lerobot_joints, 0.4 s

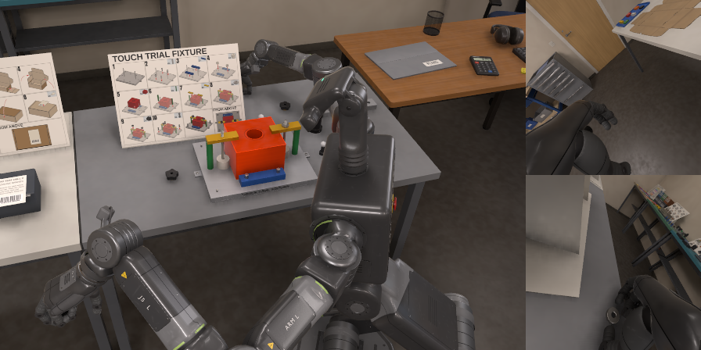R joints 97 73 -99 40 124 -53 -44, 513 -697 -4, 0 0 -100, 100 1 0, 22, tips 17 21 107, 17 73 108, 6 43 74, -10 40 66, -22 39 60. L joints 105 70 -66 97 66 -95 47, 523 449 213, 0 0 -100, -89 -45 0, 61, tips 15 -9 125, 24 -85 125, 6 -84 126, -10 -41 66, -22 -40 59. Torso joints 187. Base. Camera 74 919 1084, 15 -73 -67, -97 -23 4
{"right_j1.pos": 96.8, "right_j2.pos": 73.0, "right_j3.pos": -99.5, "right_j4.pos": 39.9, "right_j5.pos": 123.7, "right_j6.pos": -53.0, "right_j7.pos": -44.2, "right_grip.pos": 23, "right_thumb_x.pos": 17.1, "right_thumb_y.pos": 21.1, "right_thumb_z.pos": 106.8, "right_index_x.pos": 16.7, "right_index_y.pos": 72.7, "right_index_z.pos": 107.7, "right_middle_x.pos": 6.1, "right_middle_y.pos": 43.5, "right_middle_z.pos": 73.9, "right_ring_x.pos": -10.0, "right_ring_y.pos": 40.3, "right_ring_z.pos": 66.1, "right_little_x.pos": -21.5, "right_little_y.pos": 39.4, "right_little_z.pos": 59.9, "left_j1.pos": 104.9, "left_j2.pos": 70.1, "left_j3.pos": -66.1, "left_j4.pos": 97.0, "left_j5.pos": 66.2, "left_j6.pos": -95.4, "left_j7.pos": 46.6, "left_grip.pos": 63, "left_thumb_x.pos": 15.0, "left_thumb_y.pos": -8.8, "left_thumb_z.pos": 124.8, "left_index_x.pos": 23.7, "left_index_y.pos": -84.7, "left_index_z.pos": 125.1, "left_middle_x.pos": 5.9, "left_middle_y.pos": -84.2, "left_middle_z.pos": 125.7, "left_ring_x.pos": -10.0, "left_ring_y.pos": -40.7, "left_ring_z.pos": 66.4, "left_little_x.pos": -21.7, "left_little_y.pos": -39.6, "left_little_z.pos": 59.1, "t1.pos": 187.3, "forward.pos": 0.0, "left.pos": 0.0, "turn_left.pos": 0.0}

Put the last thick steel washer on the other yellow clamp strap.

{"right_j1.pos": 96.7, "right_j2.pos": 73.0, "right_j3.pos": -99.4, "right_j4.pos": 39.9, "right_j5.pos": 123.7, "right_j6.pos": -52.9, "right_j7.pos": -44.2, "right_grip.pos": 15, "right_thumb_x.pos": 17.1, "right_thumb_y.pos": 26.1, "right_thumb_z.pos": 106.8, "right_index_x.pos": 16.8, "right_index_y.pos": 67.6, "right_index_z.pos": 107.7, "right_middle_x.pos": 6.1, "right_middle_y.pos": 43.5, "right_middle_z.pos": 74.1, "right_ring_x.pos": -10.0, "right_ring_y.pos": 40.5, "right_ring_z.pos": 66.0, "right_little_x.pos": -21.3, "right_little_y.pos": 39.4, "right_little_z.pos": 60.0, "left_j1.pos": 104.9, "left_j2.pos": 70.1, "left_j3.pos": -66.1, "left_j4.pos": 97.0, "left_j5.pos": 66.1, "left_j6.pos": -95.4, "left_j7.pos": 46.6, "left_grip.pos": 63, "left_thumb_x.pos": 15.1, "left_thumb_y.pos": -8.2, "left_thumb_z.pos": 124.8, "left_index_x.pos": 23.7, "left_index_y.pos": -84.7, "left_index_z.pos": 125.0, "left_middle_x.pos": 5.8, "left_middle_y.pos": -83.6, "left_middle_z.pos": 125.7, "left_ring_x.pos": -10.0, "left_ring_y.pos": -40.7, "left_ring_z.pos": 66.4, "left_little_x.pos": -21.7, "left_little_y.pos": -39.7, "left_little_z.pos": 59.1, "t1.pos": 187.3, "forward.pos": -0.1, "left.pos": 0.0, "turn_left.pos": 0.0}
